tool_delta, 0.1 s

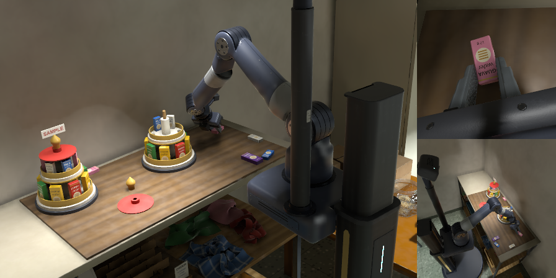R -25 837 1908, 30 74 60, 89 2 -46, 27. Base. Camera 890, -3 42 91, 100 6 0

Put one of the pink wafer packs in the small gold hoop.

R517495456494480516495 B500500500
